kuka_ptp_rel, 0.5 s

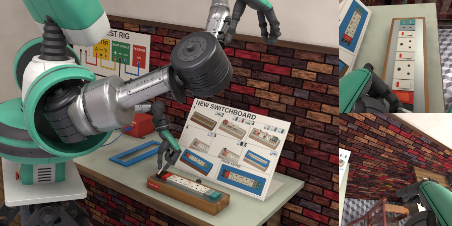R joints 122 37 -70 86 -97 105 -133, 475 -148 607, 0 0 -100, 100 0 0, 96, tips 15 -12 123, 21 106 124, 4 106 125, -13 107 122, -28 104 102. L joints 20 46 -23 95 70 -78 -3, 425 237 74, -43 -16 -89, -81 50 30, 0, tips 16 -37 124, 17 -53 126, 7 -44 68, -10 -41 60, -21 -41 55. Torso joints 354. Base. Camera -129 -1068 744, 38 87 -31, 92 -38 6

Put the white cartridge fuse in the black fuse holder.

L: PTP_REL {A1 0.15, A2 0.11, A3 0.09, A4 0.19, A5 0.12, A6 -0.25, A7 0.17}
L: SET_thumb({thumb_x -0.6, thumb_y 2.6, thumb_z 1.1})
L: SET_index({index_x -0.6, index_y -2.5, index_z 0.9})
